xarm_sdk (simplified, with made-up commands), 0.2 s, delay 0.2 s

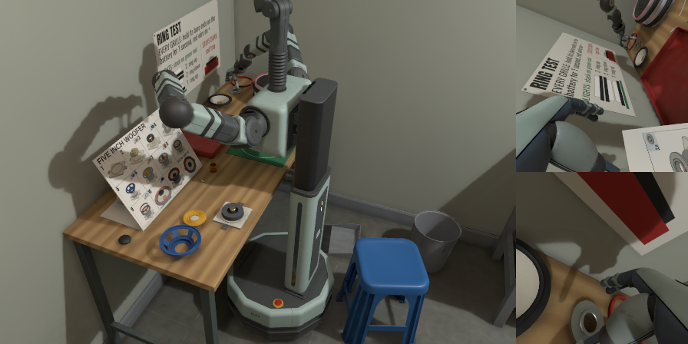R 552 -527 72, 6 -5 -100, 89 -45 8, 81, tips 13 -10 103, 20 89 104, 5 89 106, -8 34 56. L 461 131 308, 40 -8 -91, -35 91 -24, 81, tips 13 11 103, 20 -88 104, 6 -90 105, -8 -34 55. Base. Camera -523 1271 1089, 36 -71 -61, -89 -46 1
right.set_servo_cartesian([552.0, -527.1, 72.4, 175.6, 1.0, 63.0])
right.set_gripper_position(850)
right.move_thumb(12.6, -10.4, 103.3)
right.move_index(19.9, 89.0, 104.4)
right.move_middle(5.5, 89.0, 105.7)
right.move_ring(-8.1, 33.7, 55.6)
left.set_servo_cartesian([460.7, 130.8, 308.0, -165.4, 19.6, -154.1])
left.set_gripper_position(850)
left.move_thumb(12.7, 11.1, 103.0)
left.move_index(20.3, -88.5, 104.3)
left.move_middle(5.8, -89.5, 105.2)
left.move_ring(-8.3, -33.8, 55.4)
base.move(0.0, 0.0, 0.0)

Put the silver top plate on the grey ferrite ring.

right.set_servo_cartesian([555.9, -576.1, 60.9, 179.5, -0.1, 49.1])
right.move_thumb(12.6, -10.8, 102.7)
right.move_index(19.9, 89.7, 103.8)
right.move_middle(5.4, 89.2, 105.7)
right.move_ring(-8.1, 33.4, 55.4)
left.set_servo_cartesian([460.8, 130.8, 308.0, -165.4, 19.6, -154.1])
left.move_thumb(12.7, 11.2, 103.2)
left.move_index(20.3, -88.7, 104.3)
left.move_middle(5.8, -90.4, 105.2)
left.move_ring(-8.3, -33.8, 55.5)
base.move(0.0, 0.1, 0.0)
